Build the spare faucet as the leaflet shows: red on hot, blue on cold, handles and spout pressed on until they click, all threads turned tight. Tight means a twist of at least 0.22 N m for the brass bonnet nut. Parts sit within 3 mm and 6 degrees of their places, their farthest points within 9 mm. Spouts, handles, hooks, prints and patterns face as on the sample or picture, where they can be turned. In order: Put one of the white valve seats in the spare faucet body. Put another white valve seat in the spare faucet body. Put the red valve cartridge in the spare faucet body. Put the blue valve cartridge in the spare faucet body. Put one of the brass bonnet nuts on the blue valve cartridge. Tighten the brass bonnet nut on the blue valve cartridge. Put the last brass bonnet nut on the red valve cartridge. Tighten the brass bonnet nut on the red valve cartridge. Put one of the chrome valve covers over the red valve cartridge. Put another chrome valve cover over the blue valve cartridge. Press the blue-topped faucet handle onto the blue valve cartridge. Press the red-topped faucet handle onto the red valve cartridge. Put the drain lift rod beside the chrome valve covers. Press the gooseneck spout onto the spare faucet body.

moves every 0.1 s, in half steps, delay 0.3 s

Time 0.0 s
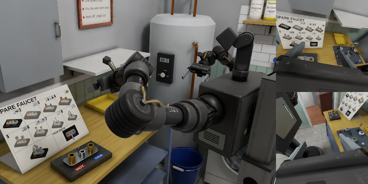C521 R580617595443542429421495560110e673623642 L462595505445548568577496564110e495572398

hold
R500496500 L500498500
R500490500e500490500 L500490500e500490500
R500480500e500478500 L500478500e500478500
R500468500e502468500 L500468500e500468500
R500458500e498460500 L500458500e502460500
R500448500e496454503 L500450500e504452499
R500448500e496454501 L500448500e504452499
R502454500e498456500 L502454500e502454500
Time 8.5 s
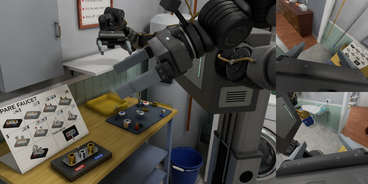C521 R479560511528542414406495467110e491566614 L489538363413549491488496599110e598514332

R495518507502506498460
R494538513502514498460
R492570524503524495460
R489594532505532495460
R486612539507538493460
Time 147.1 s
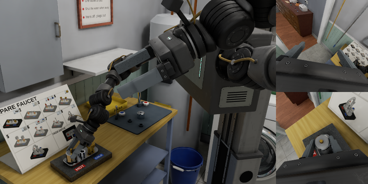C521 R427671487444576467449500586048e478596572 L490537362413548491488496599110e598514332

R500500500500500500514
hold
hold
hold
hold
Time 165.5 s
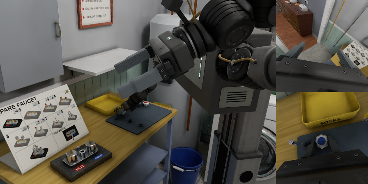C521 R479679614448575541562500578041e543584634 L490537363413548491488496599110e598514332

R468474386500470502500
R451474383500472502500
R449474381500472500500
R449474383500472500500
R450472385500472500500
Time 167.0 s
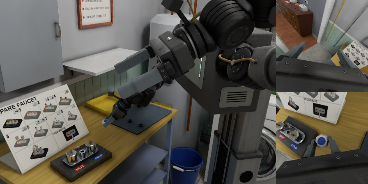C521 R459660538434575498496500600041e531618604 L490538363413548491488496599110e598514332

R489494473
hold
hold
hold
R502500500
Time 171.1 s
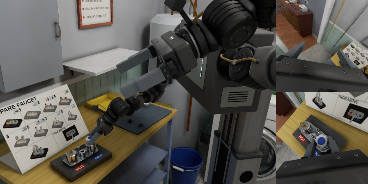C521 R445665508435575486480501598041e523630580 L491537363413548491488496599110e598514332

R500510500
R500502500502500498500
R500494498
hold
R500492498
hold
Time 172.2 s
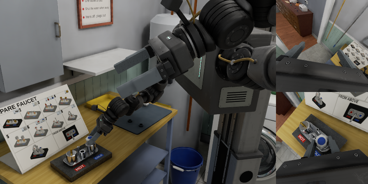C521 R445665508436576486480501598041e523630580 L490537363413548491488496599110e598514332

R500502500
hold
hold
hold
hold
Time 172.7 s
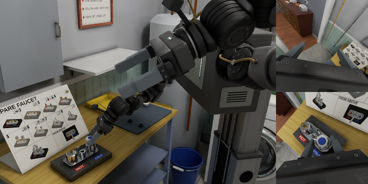C521 R445664508435575486480501598054e522629581 L490537363413548491488496599110e598514332

R511488504500500500506
R524474508
R543456523500502500500
R556450541500504500500
R555466574500506500500
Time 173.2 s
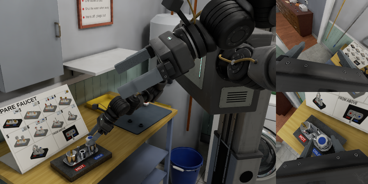C521 R446663508435575486480501598060e522629581 L490537362413548491488496599110e598514332

R547492597500510500500e495428602
R542508613500512498500e511426602
R538510615500512500500e520426594
R540512613500510500500e539436585
R539512611502510500500e544436578
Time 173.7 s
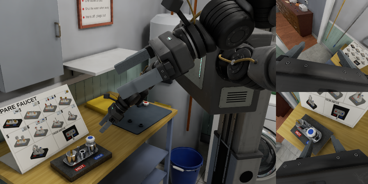C521 R458656524435575490485501599060e519617600 L490537363413548491488496599110e598515332

R542510613502512500500e547432573
R543510610500512500500
R547512610500512500500
R549512609500512500500
R553512607502512500500
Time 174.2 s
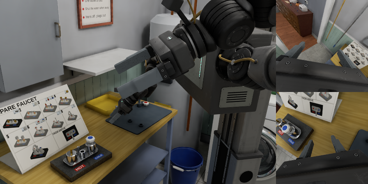C521 R468658552434575496495501600060e527600621 L490537363413548491488496599110e598514332

R557510606502512500500
R558510602500510500500
R558510604500512500500
R560512603500512500500
R562512601500512500500
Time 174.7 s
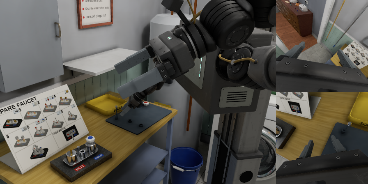C521 R483661580434575503505501600060e538577635 L490537363413548491488496599110e598514332

R564512603502512500500
R564512599502512500500
R566512598500510500500
R566512600500510500500
R566512600500512500500
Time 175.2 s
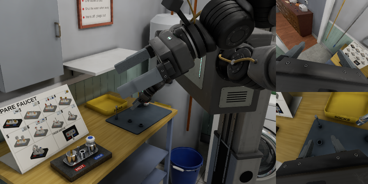C521 R497664603435575509514501599060e540566639 L490537363413548491488496599110e598514332

R564512601502512500500
R560516601502512500500
R552522605502512500500
R540528605500512500500
R531532600500512500500
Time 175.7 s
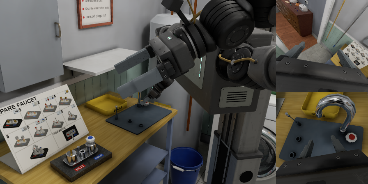C521 R513666628436575515523501597060e542560640 L490537363413548491488496599110e598514332

R518528580500510500500
R509522553
R502512526502504498500
hold
hold
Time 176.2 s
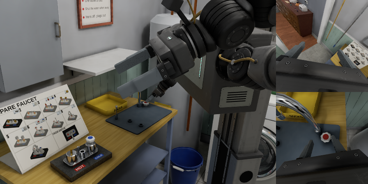C521 R521673651437575520532501595060e545563640 L490537363413548491488496599110e598514332

hold
hold
hold
R494506503
R487516504
R479530506
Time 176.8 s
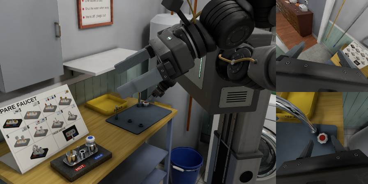C521 R521674653438576521533500594060e545563640 L490537363413548491488496599110e598514332

R477542506
R483540505
R490530504
R498514500
hold
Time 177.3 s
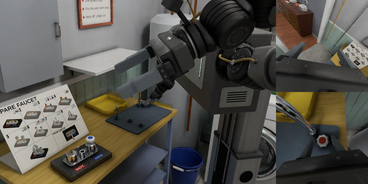C521 R516681654438575521533500594060e546569639 L490537363413548491488496599110e598514332

hold
R500500500
hold
R500500500500500502460
R500500500500500502460
R502500500500500500460
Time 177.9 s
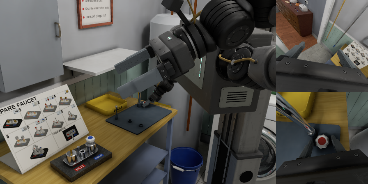C521 R516683654438576521533500594060e547570639 L490537363413548491488496599110e598514332

R500500500500500500460
R500500500500500500460
R500500500500500500490
R500500500500500500490
R500500500500500500490
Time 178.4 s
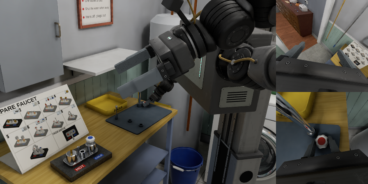C521 R516683654437575521533500594041e547571638 L490537363413548491488496599110e598514332

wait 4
R500484500
R499466496
R496446478500496500500
R490436453500492500500
R486428427500488500500
R482428410500484500500
R481426400500482500500
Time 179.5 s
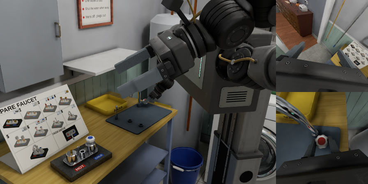C521 R516676652437575521532500595040e545566639 L490537363413548491488496599110e598514332

R478428398498482502500
R474434395498482502500
R469442392498482502500
R460454387500482502500
R454468386500482500500
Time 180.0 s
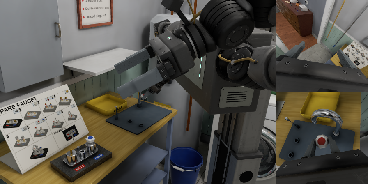C521 R511658629436575513519500598040e539552640 L490537363413548491488496599110e598514332

R448482385498482500500
R444492386498482500500
R442498386498484500500
R442500388500484500500
R442498388500484500500
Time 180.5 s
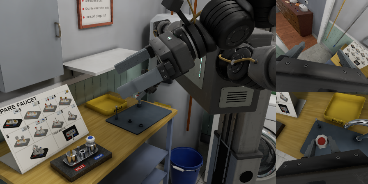C521 R499650599434575502503500600040e538554640 L490537363413548491488496599110e598514332

R440498387500482500500e491582481
R438500389498484500500e481584475
R437502391498484500500e468580469
R437504393498484500500e455570465
R433504394500482500500e434554461
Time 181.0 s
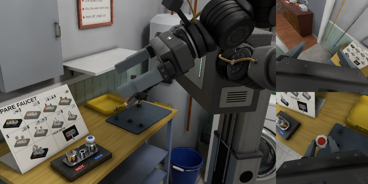C521 R486650574434575494491500600040e539569638 L490537363413548491488496599110e598514332

R431506394500482500500e415540456
R429508396500484500500e398528449
R429510396498484498500e388520438
R430510398500484498500e386516428
R432510402500482498500e395516421
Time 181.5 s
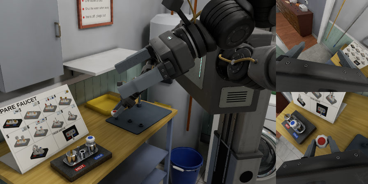C521 R469651547435575485477500597040e526586628 L490537363413548491488496599110e598514332

R432508400500482500500
R430508400500484500500
R430508398502484500500
R430508400502484498500
R435508406500484500500
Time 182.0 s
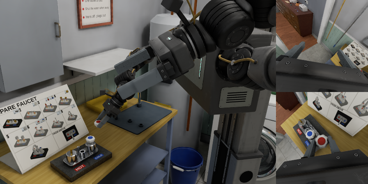C521 R451653522438574475464500593040e500592611 L490538363413548491488496599110e598514332

R449506426498488500500
R465502447498492500500
R483500474500496500500
hold
hold
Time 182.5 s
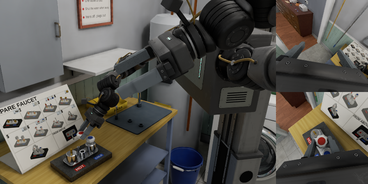C521 R435655499442575468452500588040e485596588 L490538362413548491488496599110e598514332

hold
hold
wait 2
R494500491
R486502478
R473504458
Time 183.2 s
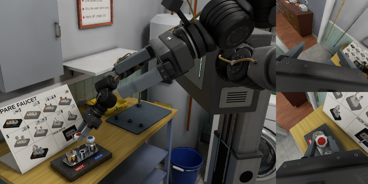C521 R434655498442575468452500588040e484597587 L490537363413548491488496599110e598514332

R467508447
R472512454
R483516470
R494516489
R500512498
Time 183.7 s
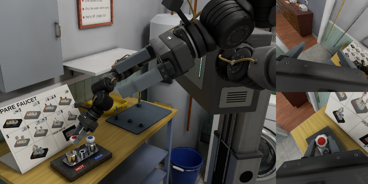C521 R430656491442575468452500588040e481598579 L490537363413548491488496599110e598514332

R500508502
R500508500
R500508500
R500510500
R500510502
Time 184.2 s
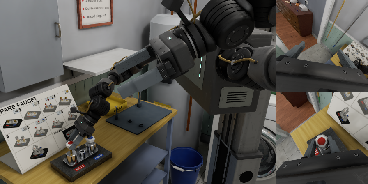C521 R428659488442575468452500588040e481599575 L490537363413548491488496599110e598514332

R502508500
R502506500
hold
hold
hold
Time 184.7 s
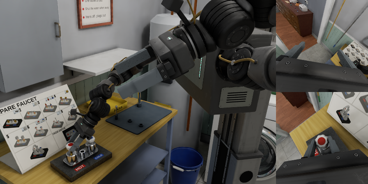C521 R428662487442575468452500587040e481600575 L490537363413548491488496599110e598514332

hold
R500506502
R500514500
R500520500
R500520500
R500518502502500498500
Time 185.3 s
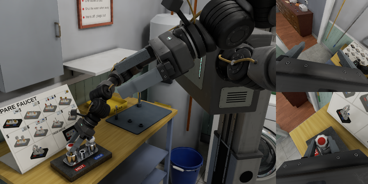C521 R428663487442575468452500588040e481600575 L490537363413548491488496599110e598514332

R500524502
R502528502503500495500
R502532502
hold
hold
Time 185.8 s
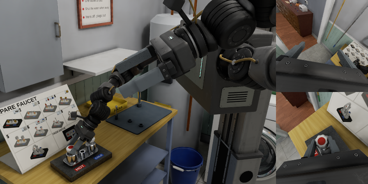C521 R428665487442575468452500588040e482601574 L491537363413548491488496599110e598514332

hold
R502520502
R502510502502498498500
R502502502
R502494500502500500500
hold
R500492500
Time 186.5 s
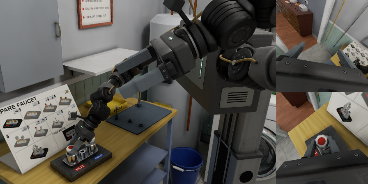C521 R428665487442575468452500588040e482601575 L490538363413548491488496599110e598515332

hold
hold
R500492500500500502514
hold
hold
hold
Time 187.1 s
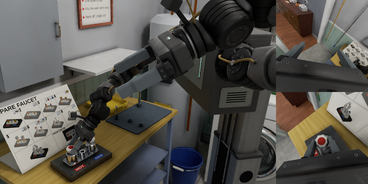C521 R428665487442575468452500588040e482601574 L490537363413548491488496599110e598514332

R505504503
hold
hold
hold
hold
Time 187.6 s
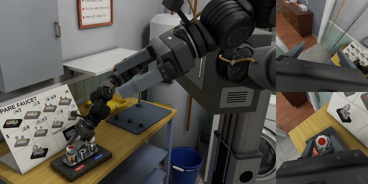C521 R428664487442575468452500588054e482601575 L490537362413548491488496599110e598514332

hold
Re516520499
R500500498e534542498
Re548558494
Re551560491
R500500502500500500500e553560487
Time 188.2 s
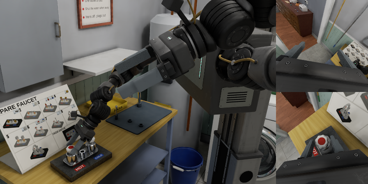C521 R428664487442575468452500588054e484604575 L490537362413548491488496599110e598514332

Re554558483
R500500500e555554476
Re556552470
Re555550466
Re556548462
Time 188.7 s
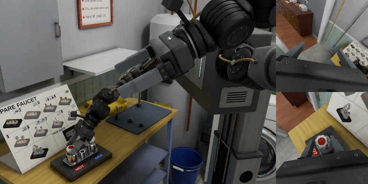C521 R428664487442575468452500588054e495616572 L490537363413548491488496599110e598514332

Re556542458
Re555538452
Re554536450
R502498502e550530451
R512492508500504500500e535518478
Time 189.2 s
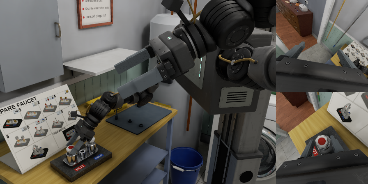C521 R428664487442575468452500587054e511630561 L490537363413548491488496599110e598514332

R523482516500508500500
R543468535500516500500
R560456555500522500500
R568454576500528500500
R566460588500530500500
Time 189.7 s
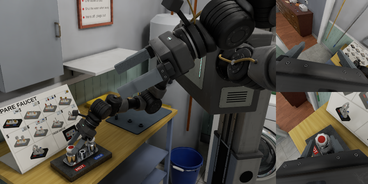C521 R430662489442575469454500589054e519634556 L490538362413548491488496599110e598514332

R558470600500530500500
R549480609500528500500
R542490615500528500500
R540496615502528500500
R536500618502528500500e508436627
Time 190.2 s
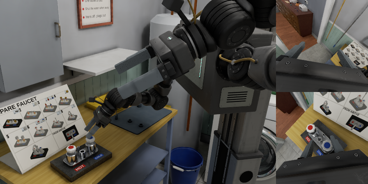C521 R446652509436575484476500597054e531634576 L490537362413548491488496599110e598514332

R534504618500528500500e507426623
R532508618500528500500e500412620
R532510614500526500500e487396616
R527510601502524500500e478396595
R524508579500520500500e469402570
